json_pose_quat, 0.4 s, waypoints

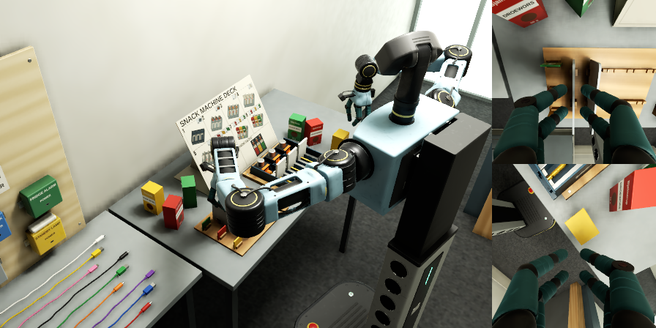R 361 -270 965, 0 0 -100, 92 -39 0, 16, tips 18 -16 131, 19 16 131, -19 16 131, -19 -16 131. L 388 357 908, 0 0 -100, 20 -98 0, 18, tips 19 17 131, 19 -17 131, -19 -17 131, -19 17 131. Base. Camera -464 1039 1948, 58 -52 -63, -67 -75 1
{"right": {"position": [0.361, -0.270, 0.965], "rotation": [0.000, -0.834, -0.552, 0.000], "gripper": 0.016, "thumb": [0.018, -0.016, 0.131], "index": [0.019, 0.016, 0.131], "middle": [-0.019, 0.016, 0.131], "ring": [-0.019, -0.016, 0.131]}, "left": {"position": [0.388, 0.357, 0.908], "rotation": [0.001, 0.995, 0.101, 0.000], "gripper": 0.018, "thumb": [0.019, 0.017, 0.131], "index": [0.019, -0.017, 0.131], "middle": [-0.019, -0.017, 0.131], "ring": [-0.019, 0.017, 0.131]}, "base": [0.000, 0.000, 0.000]}

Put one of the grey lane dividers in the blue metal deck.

{"right": {"position": [0.362, -0.270, 0.965], "rotation": [-0.002, -0.832, -0.554, -0.002], "thumb": [0.018, -0.017, 0.131], "index": [0.019, 0.015, 0.131], "ring": [-0.019, -0.017, 0.131]}, "left": {"position": [0.387, 0.357, 0.882], "gripper": 0.011, "thumb": [0.019, 0.011, 0.131], "index": [0.019, -0.011, 0.131], "middle": [-0.019, -0.012, 0.131], "ring": [-0.019, 0.011, 0.131]}}
